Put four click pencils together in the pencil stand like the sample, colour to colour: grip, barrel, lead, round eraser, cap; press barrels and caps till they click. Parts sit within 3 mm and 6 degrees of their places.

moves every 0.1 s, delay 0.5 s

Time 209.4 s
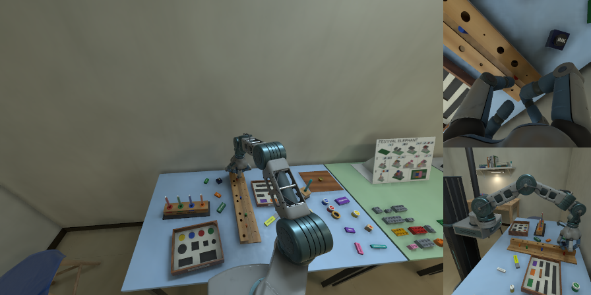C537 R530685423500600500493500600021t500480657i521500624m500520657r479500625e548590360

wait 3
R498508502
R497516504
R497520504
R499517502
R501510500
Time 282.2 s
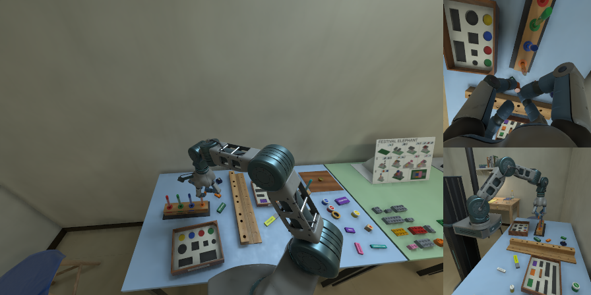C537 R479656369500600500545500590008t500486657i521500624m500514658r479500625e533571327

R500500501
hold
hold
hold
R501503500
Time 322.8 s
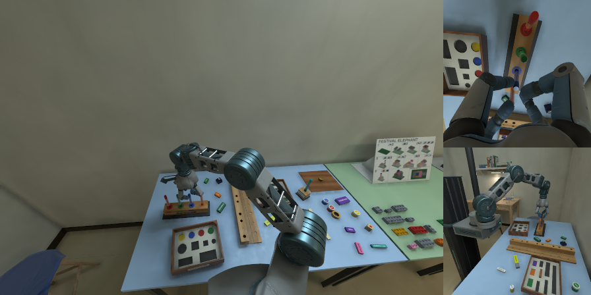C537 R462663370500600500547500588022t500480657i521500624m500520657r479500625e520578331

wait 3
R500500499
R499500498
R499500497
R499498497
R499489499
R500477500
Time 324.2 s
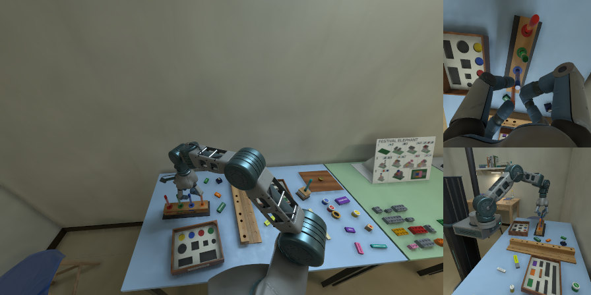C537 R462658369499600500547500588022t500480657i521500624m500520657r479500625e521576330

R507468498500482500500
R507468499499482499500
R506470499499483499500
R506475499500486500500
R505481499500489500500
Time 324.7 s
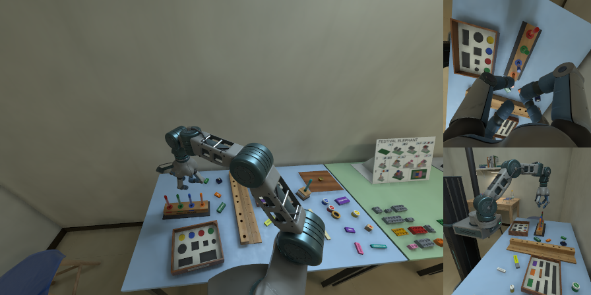C537 R464637368499600500526500597022t500480657i521500624m500520657r479500625e525570328

R503490499
R500497500
hold
R500500500500500500500
R500500500
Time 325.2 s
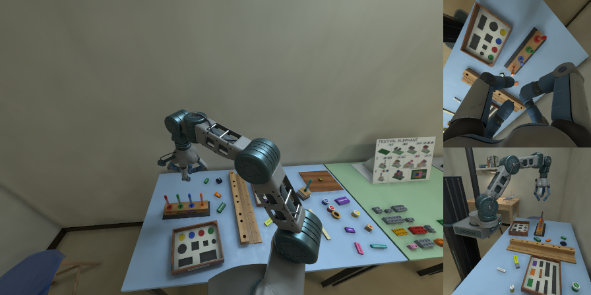C537 R467623368500600500498500600022t500480657i521500624m500520657r479500625e527566328

hold
hold
hold
Rt500496501m500504500
hold
hold
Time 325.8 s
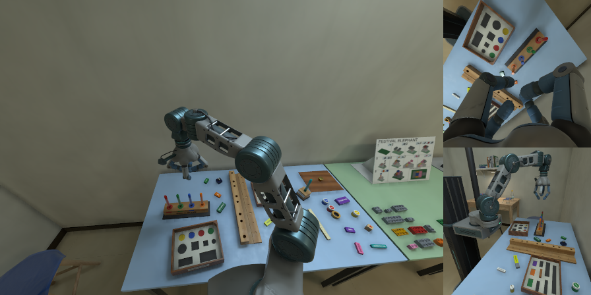C537 R468622368500600500497500600022t500480657i521500624m500520657r479500625e527565327

hold
hold
hold
hold
hold
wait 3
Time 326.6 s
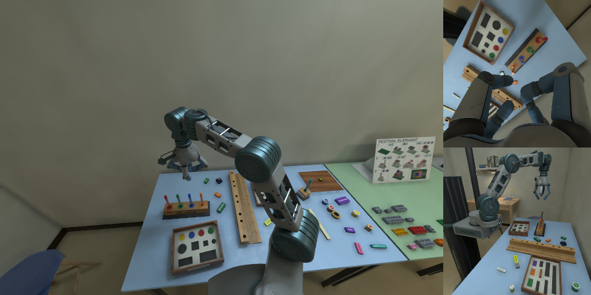C537 R468622368500600500497500600029t500476658i521500624m500524657r479500625e527565327

hold
hold
hold
hold
hold
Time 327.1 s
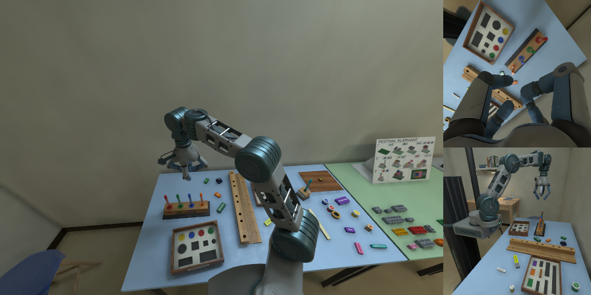C537 R468622368500600500497500600029t500476658i521500624m500524657r479500625e527565327

done
